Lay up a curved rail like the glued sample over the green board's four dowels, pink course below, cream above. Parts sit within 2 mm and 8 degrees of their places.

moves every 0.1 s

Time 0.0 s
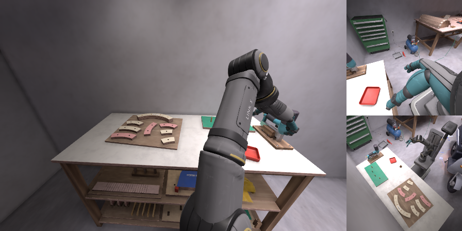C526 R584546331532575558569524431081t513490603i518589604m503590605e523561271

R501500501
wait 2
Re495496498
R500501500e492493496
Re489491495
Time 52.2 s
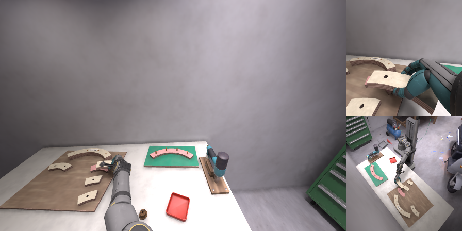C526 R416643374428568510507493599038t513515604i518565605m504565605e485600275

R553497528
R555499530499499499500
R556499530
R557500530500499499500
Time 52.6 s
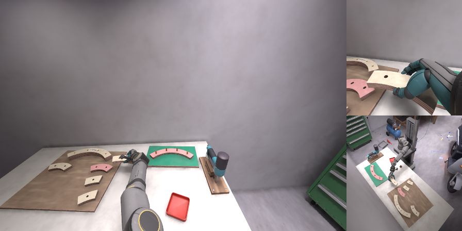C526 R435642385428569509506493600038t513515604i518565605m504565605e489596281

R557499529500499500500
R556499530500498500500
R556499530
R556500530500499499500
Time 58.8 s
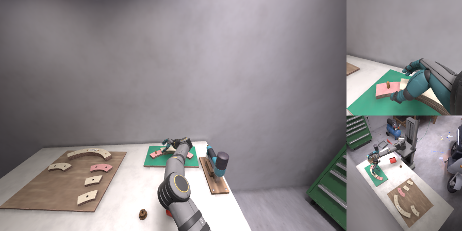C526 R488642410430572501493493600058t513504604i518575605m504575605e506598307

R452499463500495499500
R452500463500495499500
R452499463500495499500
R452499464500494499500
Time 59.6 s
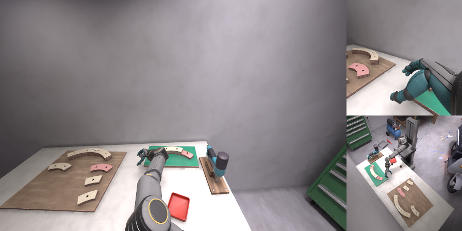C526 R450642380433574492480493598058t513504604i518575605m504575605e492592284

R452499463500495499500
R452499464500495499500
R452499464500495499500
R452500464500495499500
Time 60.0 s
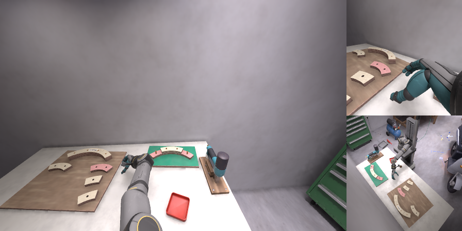C526 R432642366435575488474493596058t513504604i518575605m504575605e489591274

R452500464500495500500
R452500463500495500500
R452501464501495499500
R452504464501495499500
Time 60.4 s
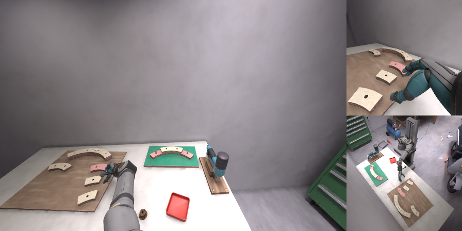C526 R413642352436576484467493594058t513504604i518575605m504575605e486593267

R453508465500495499500
R459515469500495500500
R468523476500496500500
R480526485501497500500
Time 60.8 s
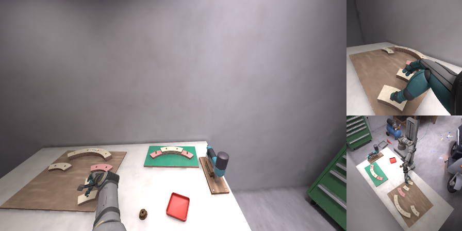C526 R398648340438576480461493592058t513504604i518575605m504575605e483599264

R491525493
R498518498
R501510500
hold
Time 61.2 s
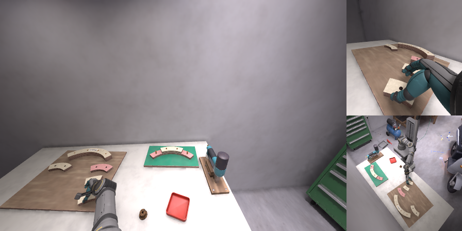C526 R395655338439577480460492591058t513504604i518575605m504575605e482603264

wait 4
R501499501
hold
hold
hold
R502506501
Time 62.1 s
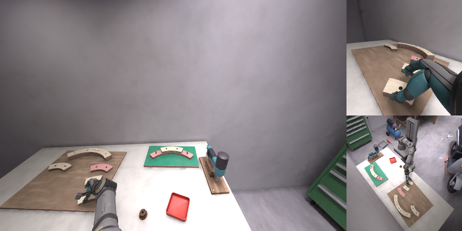C526 R395656338439576480460492591058t513504604i518575605m504575605e482603264

R502513501
R502517501
R501516501t500503500i500497500m500497500
R501512501t500505500i500495500m500495500
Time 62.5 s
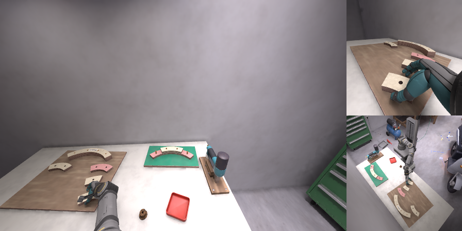C526 R396661339439577480460492591055t513505604i517573605m504573605e481606265

R501508501t500505500i500495500m500495500
R501504500i500498500m500499500
Rt501513499i500492500m500496500
R500501500499500500500t501521497i500487499m499492499
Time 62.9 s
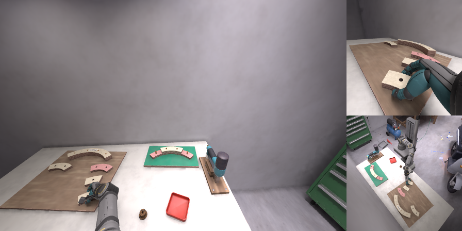C526 R396663339439576480460492591043t513514604i517567605m504571605e481607265

R500501500t501526494i500483497m499489498
Rt502526493i500481496m499488498
Rt503527492i499478495m500488498
R501497500i499477495e501496502
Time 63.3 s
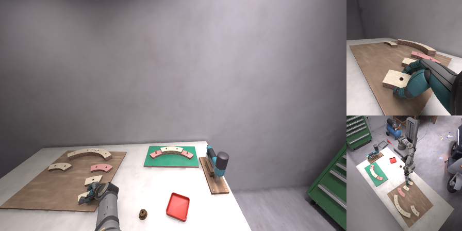C526 R395663339439576480460492591038t513516604i518566605m504567604e481607265

R501491500e502492502
R501478500t503528491
R501466500t502522494i499484496m500493499
R501458500t502521495i499485497m500494499
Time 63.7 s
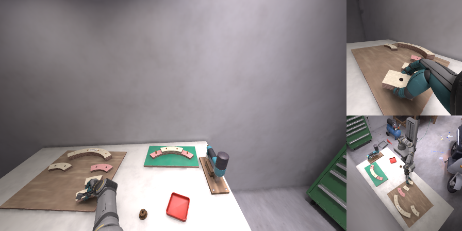C526 R395656339439576480460493591038t513515604i518565605m504566605e482603265

R501459501
R501472500t503521495
R501486500
hold
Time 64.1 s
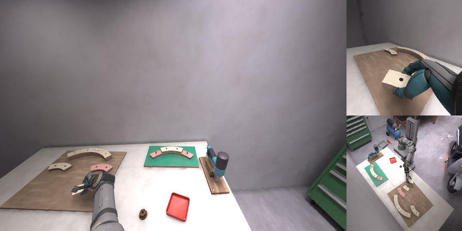C526 R396645339439576480460493591038t513515604i518565605m504566605e484598264

R501499501
hold
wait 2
R510494505500502500500
R521490510500504500500
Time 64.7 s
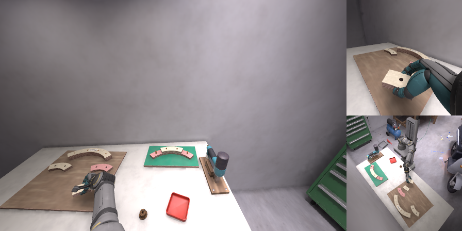C526 R396645339439576480461493592038t514515604i518565605m504566605e484598264

R536490518500507500500
R546494523500509500500
R553497527500511500500
R556499529500512499500t502524494i499483497m500493499
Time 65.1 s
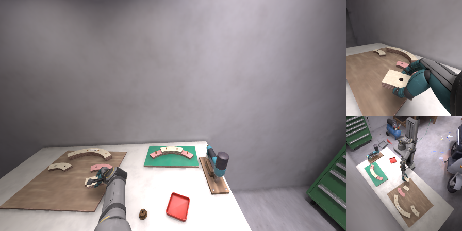C526 R411642347437576487471492595038t514515604i518565605m504565605e487591262

R557500529500512499500t502527492i499481496m500492499
R557500529500511499500t502530491i500479495m500491498
R557499529500511499500
R557499529500512499500t501523495i500484497m500494499
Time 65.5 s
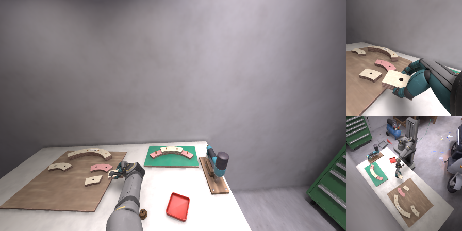C526 R432642358436577496485492599038t513515604i518565605m504565605e489587263

R557500529500512499500t502521495i499485497m500495499
R556500529499512500500
R556500529500512500500
R557500529500512500500
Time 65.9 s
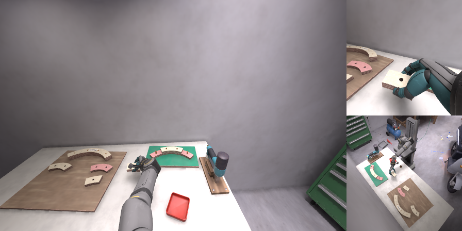C526 R453642370436577506501493600038t513515604i518565605m504566605e490586266

R557499529500511499500
R557499529499511499500
R556500529500512499500
R556500529500512500500
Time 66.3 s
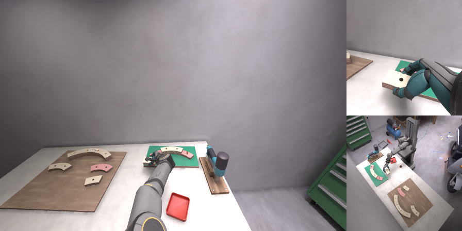C526 R474642381439577515515493599038t513515604i518565605m504566605e492586274

R556499529500512500500
R557499529500511500500
R557499529500512499500
R557500529500512499500
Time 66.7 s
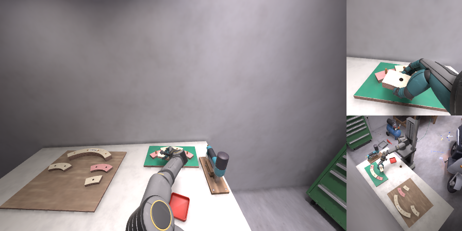C526 R495642392442578524530493595038t513515604i518565605m504566605e495587284

R556500529500512500500
R556500529500512500500
R556500529500512500500
R555501528500511499500t502524493i499483496m500493498
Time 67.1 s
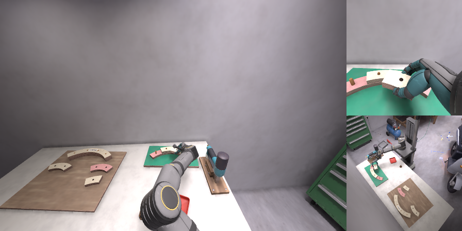C526 R515642403446578532544493590038t513515604i518565605m504566605e500590295

R549504525500510500500t502527492i499481496m500492498
R541508521500509500500t503530491i499479495m500491498
R528514514500507500500
R516517507500505500500t502527492i500481495m501492498
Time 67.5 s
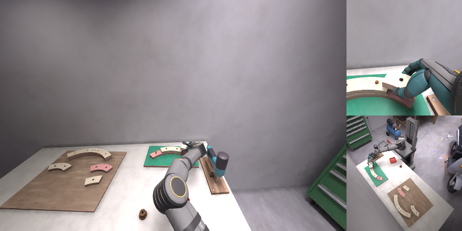C526 R531645412450578538554494584038t513515604i517565605m503565605e505594304

R506512503t502521495i500485497m501495499
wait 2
Rt501521495
hold
R501500499
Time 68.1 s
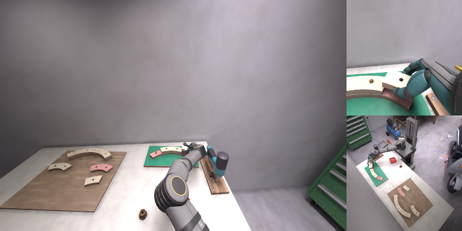C526 R533648412451578539556494583038t513515605i517565605m504565605e505596305

R500502499
R500504499500500499500
R500505500
R501504500
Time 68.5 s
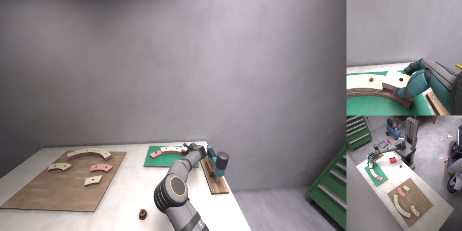C526 R533650412452579539556493583038t513515604i517565605m504565605e505596305

R501503500
R501503500
R500504500
R500504500
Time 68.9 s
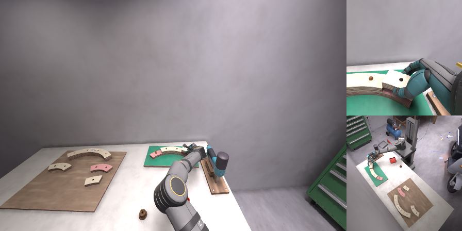C526 R533651412452579539556493583038t513515605i517565605m504565605e505597306

R501504500
R501504500
R501505500
R501505500
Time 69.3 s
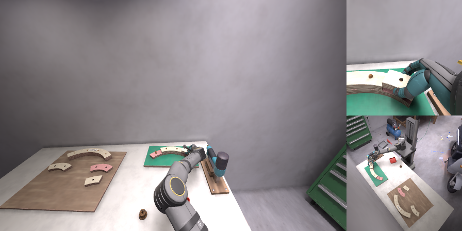C526 R533653412452579539556493583038t513515605i517565605m504565605e505598306

R501505500
R501506500
R501507500
R500506500
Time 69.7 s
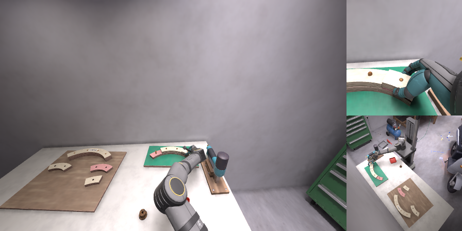C526 R533655412452579539556493583038t513515605i517565605m504565605e505599306

R500505500
R500504500
hold
hold
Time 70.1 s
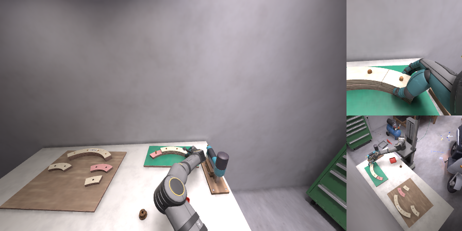C526 R533657412452579539556493583040t513514605i517566606m504566605e504600307

Rt501517496i500488498m500495499
Rt500506500i500496500m500498500
Rt500499500i500501500m500501500
Rt500499500
Rt500499500i500502500m500502500
Rt500498500i500502500m500503500
Rt500493500i500505500m500506500
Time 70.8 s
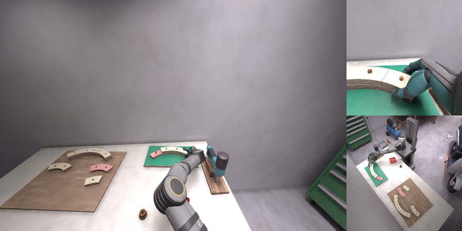C526 R532657412452579539556493583045t513511605i517569605m504569605e504600307

Rt500491500i500508500m500508500
Ri500505500m500505500
Rt499497500
hold
R501499500
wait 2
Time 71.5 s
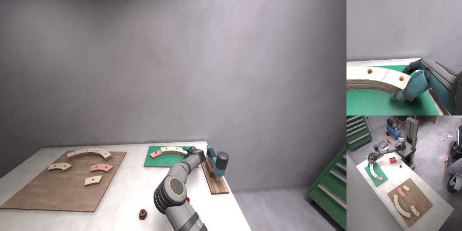C526 R532657412452579539556493583058t512504605i517574606m504575605e504600307

R501499500
R501495500
R501489500
R501480500
R501472500
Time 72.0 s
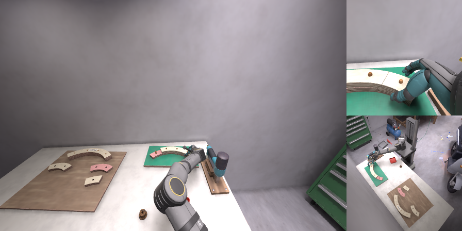C526 R533653412452579539556493583058t512504605i517574606m504575605e505598306

R501468500
R500469500
R500479500
R500490500
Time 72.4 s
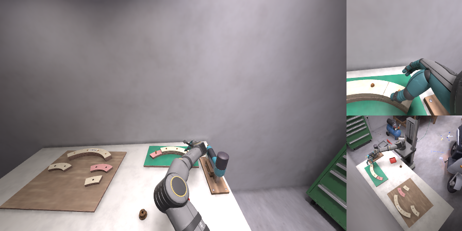C526 R532643412452579539556493583058t512504605i517574606m504575605e505593304

hold
hold
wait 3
R501501500
hold
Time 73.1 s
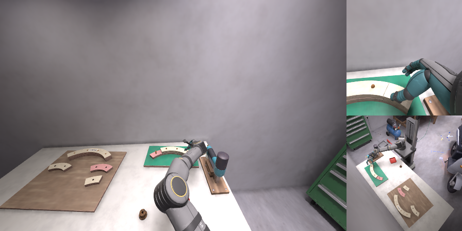C526 R532642412452579539556493583058t512504605i517574606m504575605e506593304

hold
hold
hold
B499505500
B498514500
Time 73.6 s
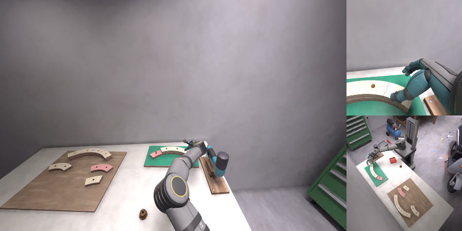C526 R532643412452579539556493583058t512504605i517574606m504575605e505593304

B497525500
B495535500
B494544500
B493552500
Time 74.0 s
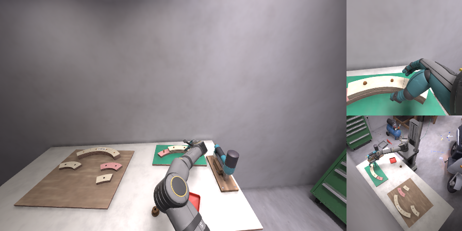C526 R532642412452579539556493583058t512504605i517574606m504575605e508593304

B492558500
B491563500
B491566500
B491567500
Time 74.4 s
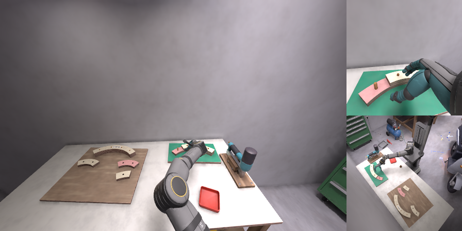C526 R532642412452579539556493583058t512504605i517574606m504575605e509593305

B491567500
B491565500
B492561500
B492556500
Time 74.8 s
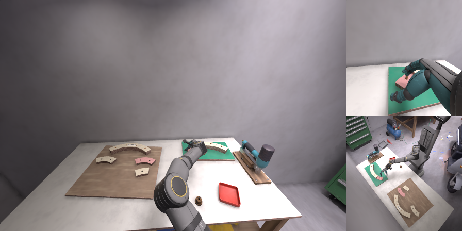C526 R533642412452579539556493583058t512504605i517574606m504575605e509593305

B493549500
B495541500
B496532500
B497522500
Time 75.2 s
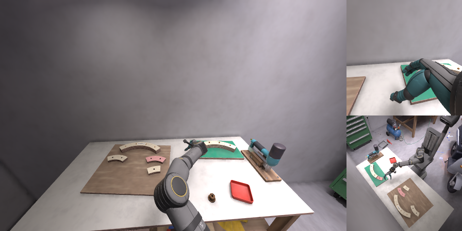C526 R533642412452579539556493583058t512504605i517574606m504575605e507593304

B498511500
hold
hold
hold
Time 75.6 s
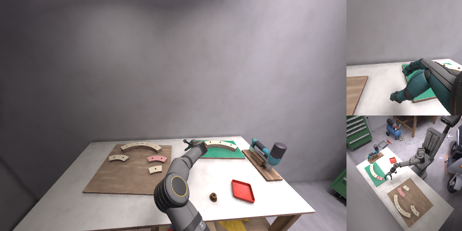C526 R533642412452579539556493583058t512504605i517574606m504575605e506593304

hold
hold
R500500499
R493499496497497496500
R485498493494494491500
